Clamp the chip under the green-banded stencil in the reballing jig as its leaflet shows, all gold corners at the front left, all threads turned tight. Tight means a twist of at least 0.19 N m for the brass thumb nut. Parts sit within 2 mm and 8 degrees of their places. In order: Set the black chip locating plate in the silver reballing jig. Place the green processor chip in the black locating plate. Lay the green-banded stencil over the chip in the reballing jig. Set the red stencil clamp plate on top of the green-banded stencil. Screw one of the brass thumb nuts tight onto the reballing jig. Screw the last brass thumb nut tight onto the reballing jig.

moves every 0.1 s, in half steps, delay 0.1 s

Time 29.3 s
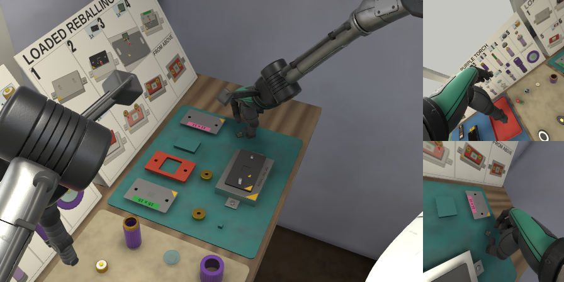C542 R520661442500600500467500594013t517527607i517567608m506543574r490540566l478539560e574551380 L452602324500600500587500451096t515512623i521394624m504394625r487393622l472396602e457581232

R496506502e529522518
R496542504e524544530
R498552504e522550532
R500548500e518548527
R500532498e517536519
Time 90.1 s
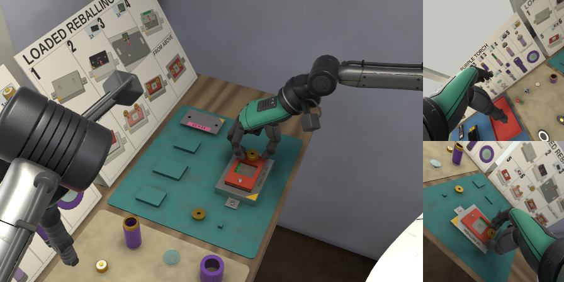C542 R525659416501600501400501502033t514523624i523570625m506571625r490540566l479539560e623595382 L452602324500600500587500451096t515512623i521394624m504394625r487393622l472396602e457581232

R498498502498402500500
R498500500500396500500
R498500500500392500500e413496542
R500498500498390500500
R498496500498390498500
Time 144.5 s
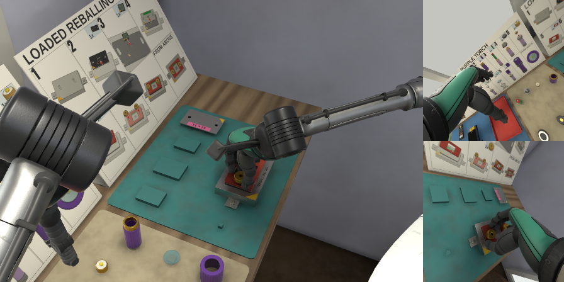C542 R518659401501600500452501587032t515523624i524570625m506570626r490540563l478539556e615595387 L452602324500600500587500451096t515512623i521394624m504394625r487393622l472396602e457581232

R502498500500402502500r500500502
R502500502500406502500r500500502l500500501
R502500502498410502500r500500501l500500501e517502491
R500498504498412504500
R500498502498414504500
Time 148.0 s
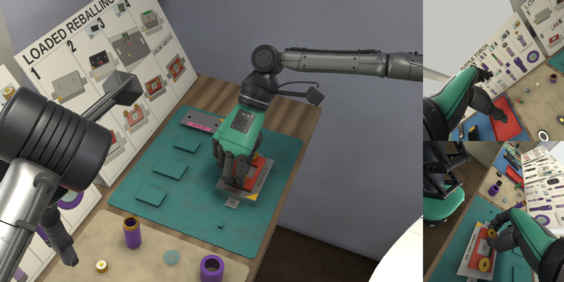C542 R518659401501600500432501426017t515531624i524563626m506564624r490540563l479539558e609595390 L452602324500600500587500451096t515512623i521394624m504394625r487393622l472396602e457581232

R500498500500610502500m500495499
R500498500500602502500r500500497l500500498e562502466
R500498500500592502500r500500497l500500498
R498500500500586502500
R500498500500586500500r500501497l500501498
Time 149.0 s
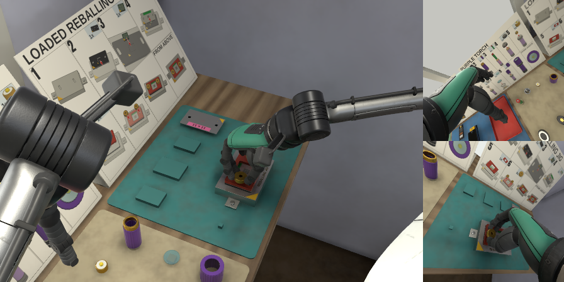C542 R518659400500600499436500577017t514531624i524562625m506564625r490542557l478541552e616595386 L452602324500600500587500451096t515512623i521394624m504394625r487393622l472396602e457581232

R500500502502612498500t502513496r499501499l500501499e397498545
R500498502500614498500
R500500502500614498500
R500500502500612498500e390498519
R500498502500612498500
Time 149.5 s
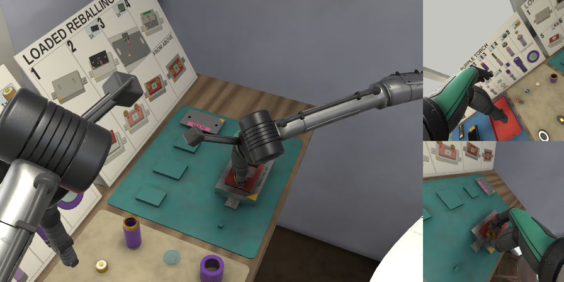C542 R517659400499600500528500596017t514530624i524562625m506563625r490542556l478542551e590595394 L451602324500600500587500451096t515512623i521394624m504394625r487393622l472396602e457581232

R500498502498612498500
R500500500498586498500t504515495i499494498r500501500
R500498500498544498500
hold
hold
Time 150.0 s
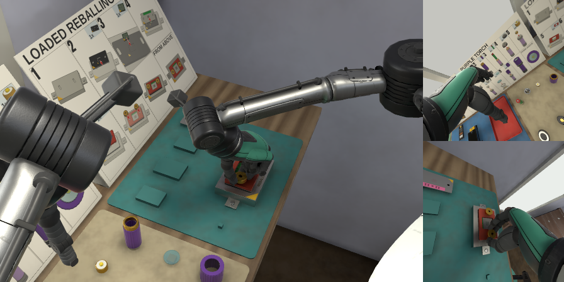C542 R517659400500600501582500557017t514531624i524562625m506563625r490543556l478542551e578597394 L451602324500600500587500451096t515512623i521394624m504394625r487393622l472396602e457581232

R502498500498498500500t503510498i499495499m500497499
R502498500498496500500t500503500i500498500m500499500
R500498500498486500500t500499500i500501500m500501500
R500500500500470500500t500499500m500502500e514490501
R500500500500438500500t500499500i500502500m500502500
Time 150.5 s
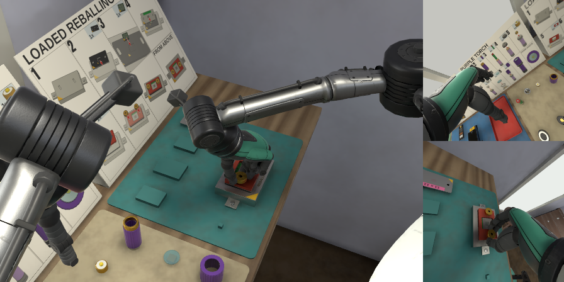C542 R517658401500600500578500562020t514529624i524563626m506564625r490543556l478542551e580596394 L451602324500600500587500451096t515512623i521394624m504394625r487393622l472396602e457581232

R502500500500410500500t500498500i500503500m500503500
R502500498498394500500t500495500i500507500m500505500r500499502l500499501
R502498498500390500500t500495500m500504500r500498503l500499504
R502498498500390500500r500498507l500499503
R502500498500390500500t501499500m500501500r500500504l501499505
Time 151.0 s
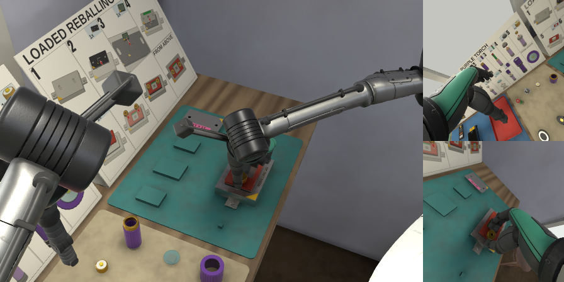C542 R517658401500600500508500600031t514524625i524570626m506570625r490542558l478541553e600595392 L452602324500600500587500451096t515512623i521394624m504394625r487393622l472396602e457581232

R502500498500388502500r500500503
R502500500500390502500r500500502l500500503
R502500500500396502500l500500502e579502459
R502498502500400502500r500500502
R502500502498406502500r500500502
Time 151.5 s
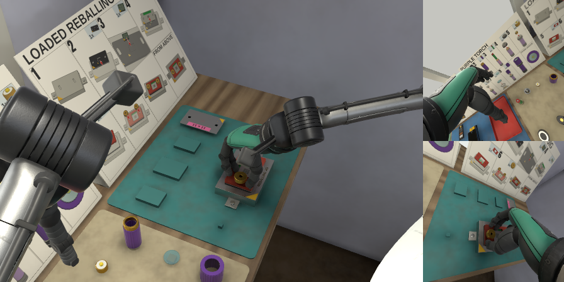C542 R518659401502600500424501565033t515523624i524570626m506570625r490541564l478540558e621595384 L452602324500600500587500451096t515512623i521394624m504394625r487393622l472396602e457581232

R500496504498410504500l501500501
R500498502500412504500r500499501
R500498502500412504500r500499501
R498498502498412502500l500499501
R498498502498408500500
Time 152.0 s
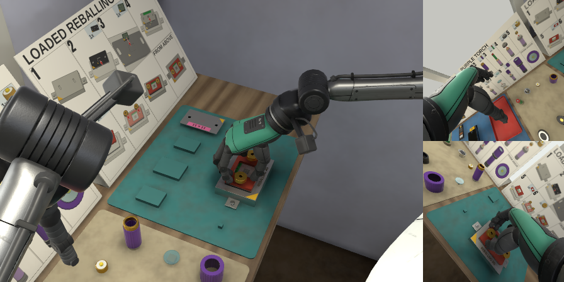C542 R518659401501600501400501490032t515523624i524570626m506570625r490540566l479540559e620595384 L452602324500600500587500451096t515512623i521394624m504394625r487393622l472396602e457581232

R498498502498398500500
R498498500498392500500e419498539
R498498500498390500500
R498498500500390500500e402488531
R500502498500390498500
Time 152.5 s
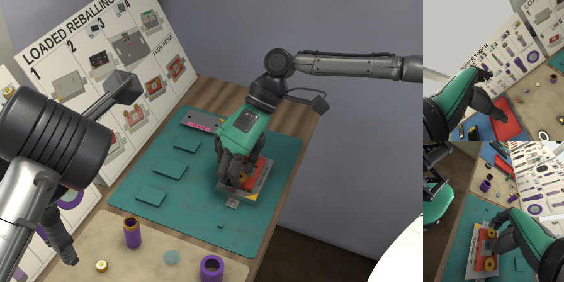C542 R518658401500600501447500415032t515523624i524570626m506570625r490540566l478539560e600595392 L452602324500600500587500451096t515512623i521394624m504394625r487393622l472396602e457581232

R498498502500390498500
R498500500500390498500
R498500498500390498500e412496504
R500498498500392496500
R500498498500422496500
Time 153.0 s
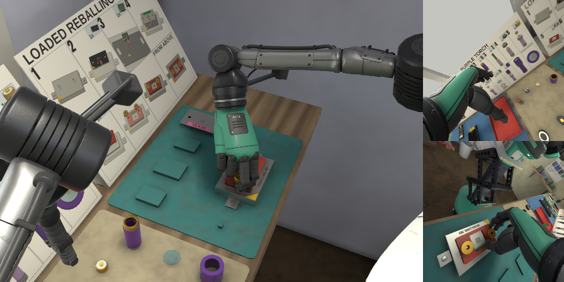C542 R518659401499600500540500408032t515523625i524570626m506570625r490540566l478539560e578594394 L452602324500600500587500451096t515512623i521394624m504394625r487393622l472396602e457581232

R500498500500462498500
hold
hold
R500500500502502498500t500502500i499498500m500499500
Rt500506500i499494500m500495500
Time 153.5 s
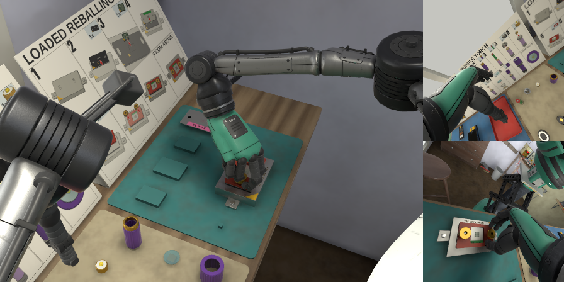C542 R518658401500600500562500422032t515523625i524570626m506570625r490540566l478539560e575594394 L452602324500600500587500451096t515512623i521394624m504394625r487393622l472396602e457581232

R498500498500504500500
R500500498500504500500t500505500i500494500m500495500
R500500500500504500500t500505500i500494500m500495500
R500498500500510500500i500499500m500495500
R500500500500546500500t500501499i500498499m500499499
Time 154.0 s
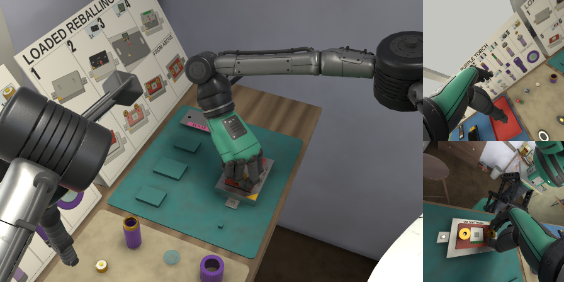C542 R517659400500600500560500420020t515530625i524564626m506564626r490540566l478539560e575594394 L452602324500600500587500451096t515512623i521394624m504394625r487393622l472396602e457581232

R502500502500586500500t500506498i499495498m500498498r500500499l501500499e552500502
R502500502500608502500t501511496i499492497m500495497r500500497l501500497
R502498500500612502500t502514496i499491498m500493498
R502498500500612502500r500500497l501500497
R500498500500612502500r500500497l501501497
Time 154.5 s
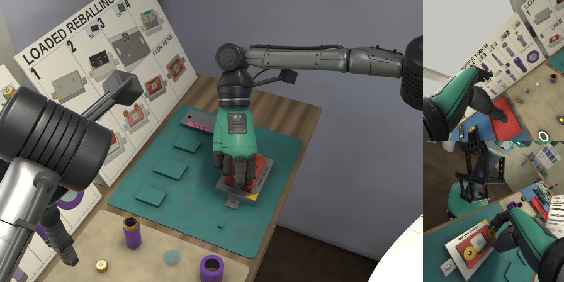C542 R518659401501600501486501401017t514531624i524563626m506564625r490540563l479539557e593595394 L452602324500600500587500451096t515512623i521394624m504394625r487393622l472396602e457581232

R500498500500612502500
R502498500500612502500t503513496r500500497l500500498
R502498500500612502500i498492497r500501497l500500498
R500498500502610502500
R500498500502602502500e562502466
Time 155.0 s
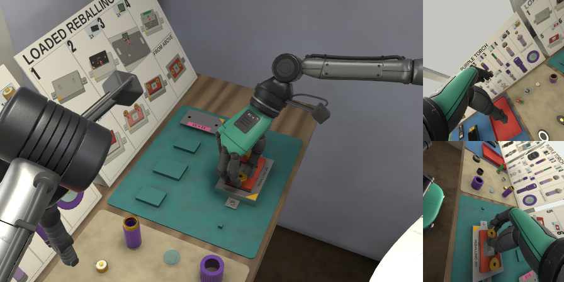C542 R518659401502600500409501458017t515531624i525563626m506563625r490540559l479540553e616595386 L452602324500600500587500451096t515512623i521394624m504394625r487393622l472396602e457581232

R500498498500592502500r500501498l500501498
R500498498500588502500
R500498498500586500500
R500498498500586500500r499501499l500501499
R498498500500590500500
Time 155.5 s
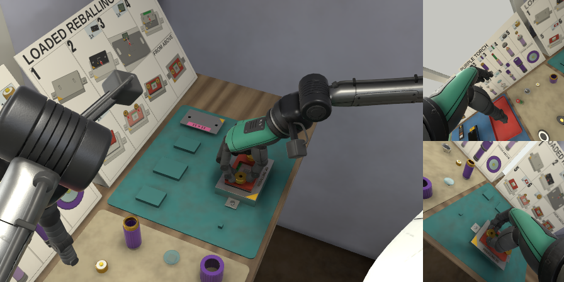C542 R518659401501600500407501536017t516531624i524563625m506563625r490541557l479541551e623595383 L452602324500600500587500451096t515512623i521394624m504394625r487393622l472396602e457581232

R498498500500598500500
R498498500502604500500
R498498500502610498500e415504544
R498498500500612498500e395498545
R498498500500612498500
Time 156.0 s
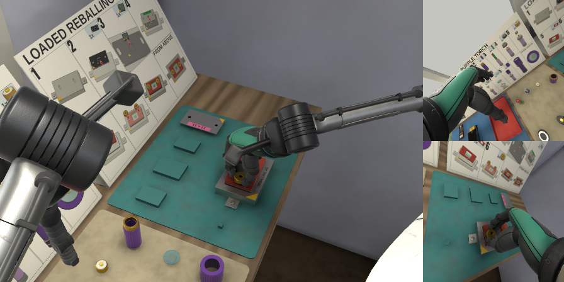C542 R518659401500600500470500595017t515531624i524562625m506563625r490542556l478541551e607595390 L452602324500600500587500451096t515512623i521394624m504394625r487393622l472396602e457580232

R498498502502612496500
R498498502500614496500e388498521
R498498502500614498500
R500496500500614498500
R500498500498586496500e440504500
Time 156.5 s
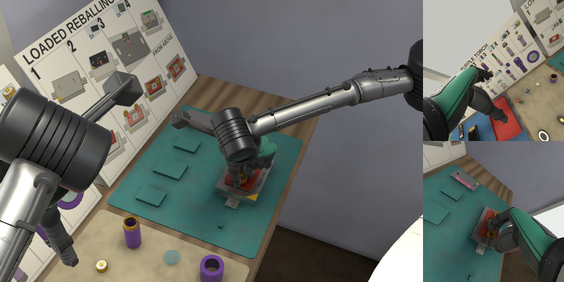C542 R517659400499600501563500578017t514530624i524562625m506563625r490542556l478541551e582596394 L452602324500600500587500451096t515512623i521394624m504394625r487393622l472396602e457581232

R498498500498542496500
hold
Rt505514496m500494497r500501499
Rt505513496i499494498
Rt502506499i499497499m500497499
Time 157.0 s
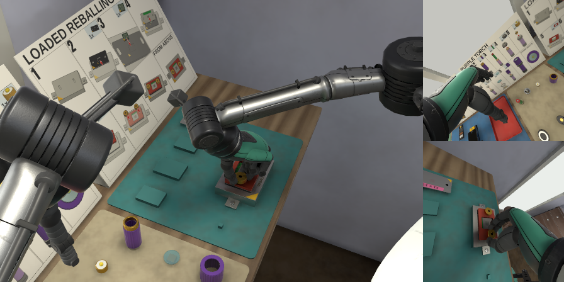C542 R517659400500600501582499557017t514530624i524562625m506563625r490543556l478542551e578596394 L452602324500600500587500451096t515512623i521394624m504394625r487393622l472396602e457581232

Rt499500500i499500500m500500501r500499500
R500496500500490500500t499499500i500501500m500501500
R500498500500478500500t500498500i500501500m500502500
R502500500498452500500t500498500i500502500
R502500498498420500500t500497500i500503500m500503500
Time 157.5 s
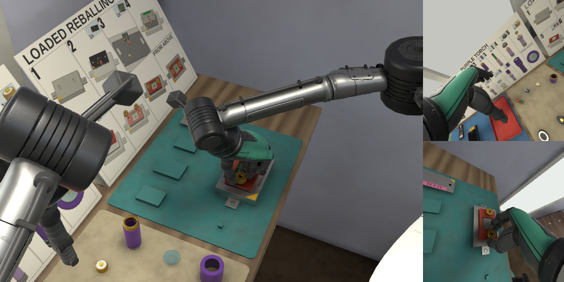C542 R517659401500600501576499565022t514528624i524564625m506565626r490542556l478542551e581596394 L451602324500600500587500451096t515512623i521394624m504394625r487393622l472396602e457581232

R502498498500398500500t501496500i500506500m500506500r500499502l500500503
R502498498500392500500m500505500r500499506l500499503
R502498500500390500500m500502500l501498506
R502500500500390500500l500499503
R502500498500390500500t500499500r500500502l501498503
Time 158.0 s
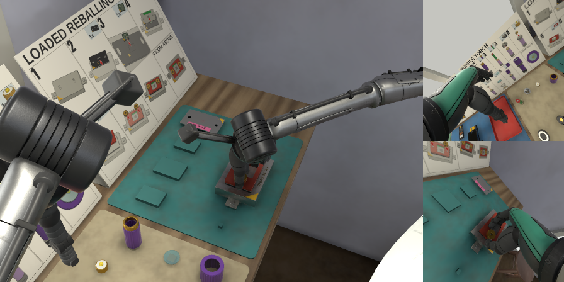C542 R517658401501600500496500600031t515524624i524570625m506571626r490541561l478540555e603595391 L452602324500600500587500451096t515512623i521394624m504394625r487393622l472396602e457581232

R502500498500390502500r500500502l501499503
R502500500500394502500r500500502
R502498502500400502500r500500502e565502464
R502500502500404502500r500500502l500500501
R502500502498408502500
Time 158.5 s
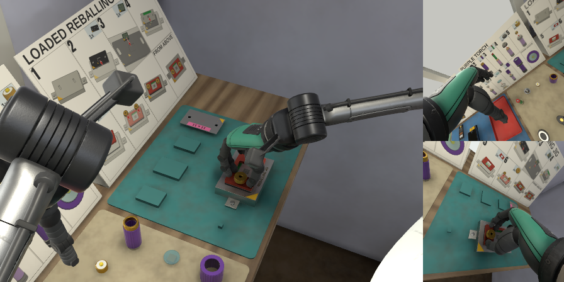C542 R518659401502600501417501556032t515523624i524570625m506570626r490541564l479539559e622595383 L452602324500600500587500451096t515512623i521394624m504394625r487393622l472396602e457581232

R500498502498412502500
R500498502498414504500
R500498502498414502500
R500498502498410502500
R498498502498402500500
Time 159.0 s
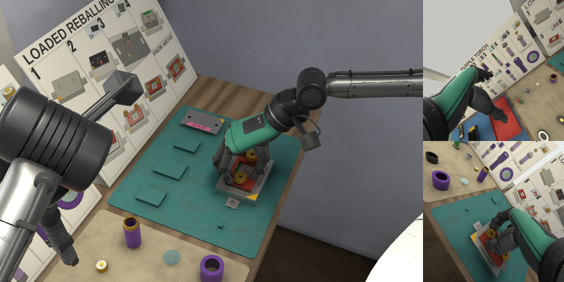C542 R518659401501600501402501482032t515523624i524570625m506570626r490541565l479539559e618595385 L452602324500600500587500451096t515512623i521394624m504394625r487393622l472396602e457581232

R498498502498394500500e425498539
R498500500498390500500
R498498500500390500500e401488535
R500502498500390498500
R498496502500390498500
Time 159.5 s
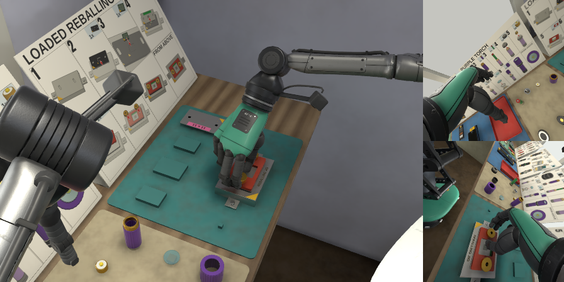C542 R518659401499600501457501410032t515523624i524570625m506570626r490541565l479539559e597594393 L452602324500600500587500451096t515512623i521394624m504394625r487393622l472396602e457581232

R498500498498390496500
R498498498500390496500
R500498498500390496500e418494500
R500498500500406498500
R498498500500446498500
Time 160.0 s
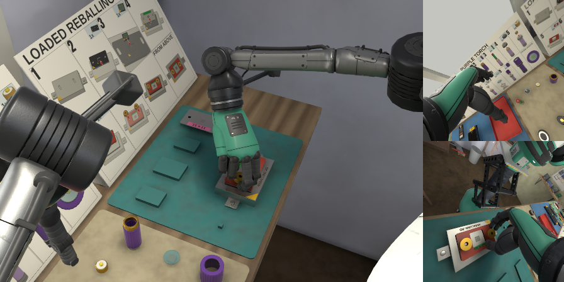C542 R518659401500600500549500413032t515523624i524570625m506570626r490541565l479539559e576593394 L452602324500600500587500451096t515512623i521394624m504394625r487393622l472396602e457581232

hold
hold
Rt500501500i500498500m500498500
R500498498t500504500i500495500m500495500
R500498498502502500500m500495500
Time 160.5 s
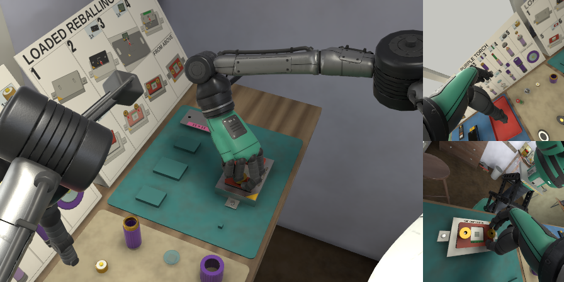C542 R517659401500600500562500421031t515524624i524569625m506569626r490541565l479539559e575593394 L452602324500600500587500451096t515512623i521394624m504394625r487393622l472396602e457581232

R500498498502504500500t500504500i500495500m500494500
R502500500500504500500t500504500i500495500m500494500
R502500500500512500500i500497500m500494500
R500500500500548500500t500504500i500500499m500500499
R500500500500588500500t501502499i499497499m500497498e552502502
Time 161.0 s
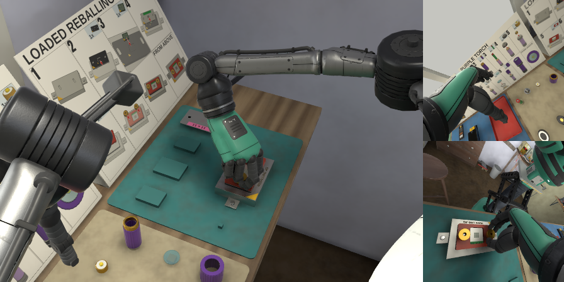C542 R518658400500600501555501417020t514529624i524564626m507563627r490541565l479539559e577594394 L452602324500600500587500451096t515512623i521394624m504394625r487393622l472396602e457581232

R502500502500610502500t501508498i499495499m500494497r500500498l500501499
R504500502500616502500t502513496i499491498m499491497r500500497l501500497
R502500500500616502500
R502500500500616502500t503512497r500500497l501501497
R502498500500616502500i498493498r500500497l501501497
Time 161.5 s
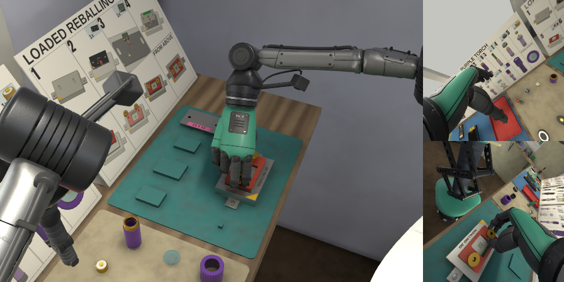C542 R518659400501600501464502407017t514530624i525562625m506562625r490540563l479539557e599595392 L452602324500600500587500451096t515512623i521394624m504394625r487393622l472396602e457581232

R502500500500616502500
R502500500500612504500r500500497l500500498
R502498500500608504500e575504461
R502500498500600502500m500494498r500501497l500500498
R502500498500590502500
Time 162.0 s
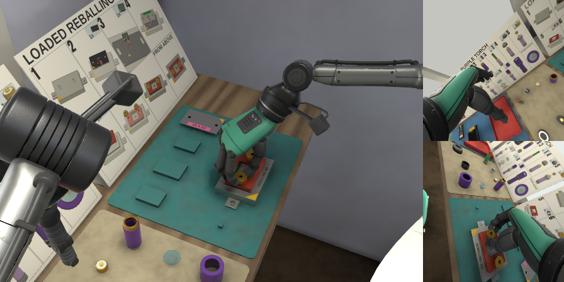C542 R518659401501600501402501478017t515530624i524563625m506562625r490540559l479540553e620595384 L452602324500600500587500451096t515512623i521394624m504394625r487393622l472396602e457581232

R502500498500586502500
R502500498500584500500r500501499l500501499e513504493 Le502500500
R500500498500584500500
R500500498502586500500
R500500498502588500500t502512496m500493497r499501499l500501499
